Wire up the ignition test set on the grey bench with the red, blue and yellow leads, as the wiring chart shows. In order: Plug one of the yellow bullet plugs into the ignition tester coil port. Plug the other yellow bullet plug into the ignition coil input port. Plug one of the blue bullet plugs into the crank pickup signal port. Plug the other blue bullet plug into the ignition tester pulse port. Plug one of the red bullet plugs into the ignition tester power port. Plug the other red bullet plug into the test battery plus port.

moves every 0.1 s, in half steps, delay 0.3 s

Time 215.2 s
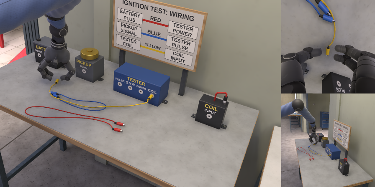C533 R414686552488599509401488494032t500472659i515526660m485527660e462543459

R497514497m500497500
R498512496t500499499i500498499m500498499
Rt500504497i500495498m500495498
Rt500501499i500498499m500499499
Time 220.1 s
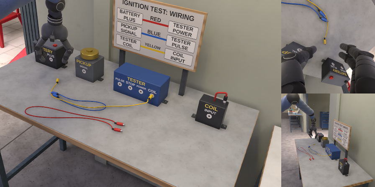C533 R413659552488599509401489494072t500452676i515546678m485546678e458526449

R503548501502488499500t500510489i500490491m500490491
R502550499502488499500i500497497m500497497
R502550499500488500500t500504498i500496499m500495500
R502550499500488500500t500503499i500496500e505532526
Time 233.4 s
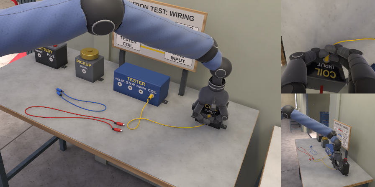C533 R582682483505599511404502527000t500491658i515499658m485513661e477556426

R500496500t500486501i500517501m500509499
R500494500t500485501m500510500
R497494499t500488501i500514502m500509501
Rt500496500m500504500
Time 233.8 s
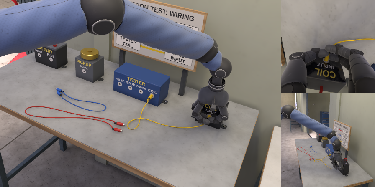C533 R582682483505599511404502526000t500488657i515505658m485514659e477556425

Rm500501500
Rt500501500
hold
hold
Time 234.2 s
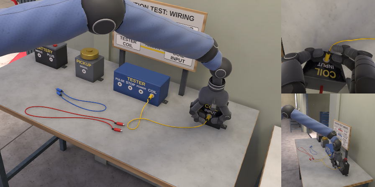C533 R582682484506599511404503526025t500475658i515521660m485523660e477555425

hold
R497498499
hold
hold
hold
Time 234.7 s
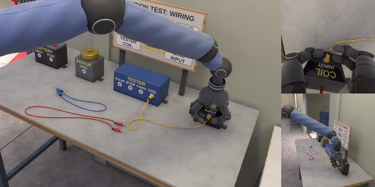C533 R582682483505599511404502527024t500476658i515522660m485523660e477555425

R488478483t500495500i500505500m500504500
R474460470
R453450473500496500500m500504500
R429458488498490501500t500499500
R408476510498484501500
R392492528500480500500
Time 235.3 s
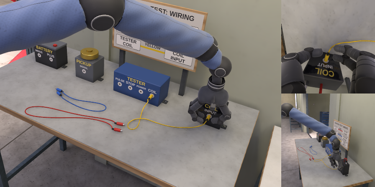C533 R579677480506599511404503526032t500472658i515526660m485526660e475546418

R387498535499478498500
R387496535497478499500
R385496536498478501500
R386498538500480500500
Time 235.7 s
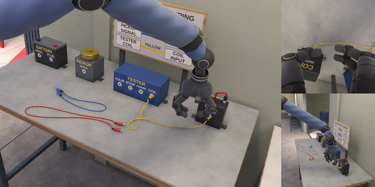C533 R559673483506599511401504514034t500471658i515527660m485527660e469533411

R387498537500480500500
R387496535500478500500
R387496535500478500500
R387498535500478500500
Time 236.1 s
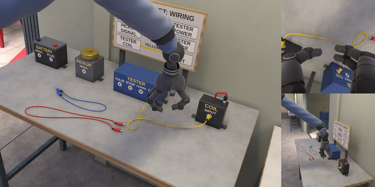C533 R537673490506599510400506500034t500471658i515527660m485527660e466526409

R387498535500478500500
R387496535500480500500
R387496535500480500500
R388498535500478500500
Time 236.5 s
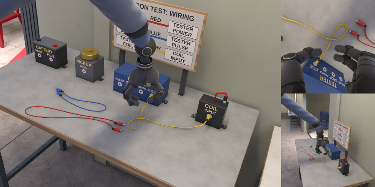C533 R510673499506599511402508482034t500471658i515527660m485527660e462519410

R388498535500478500500
R386496534500480500500
R386496534500480500500
R387498535500478500500
